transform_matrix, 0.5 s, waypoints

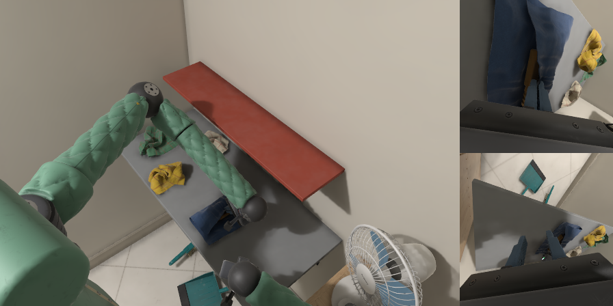R 511 66 114, 23 47 -85, -67 71 21, 40. L 646 307 45, -4 65 -76, -5 75 65, 2. Base. Camera 208 -331 1164, 40 57 -72, 82 -57 0
right matrix: -0.708 -0.668 0.230 0.511 -0.520 0.714 0.469 0.066 -0.477 0.213 -0.853 0.114; gripper: 0.040
left matrix: -0.998 -0.048 -0.041 0.646 -0.063 0.755 0.653 0.307 -0.001 0.654 -0.756 0.045; gripper: 0.002
base: 0.000 0.000 0.000

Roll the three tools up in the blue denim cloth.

right matrix: -0.708 -0.668 0.230 0.510 -0.521 0.714 0.469 0.067 -0.477 0.212 -0.853 0.114
left matrix: -0.998 -0.054 -0.028 0.644 -0.060 0.921 0.385 0.339 0.005 0.386 -0.923 0.085; gripper: 0.000
base: 0.000 0.000 -0.001
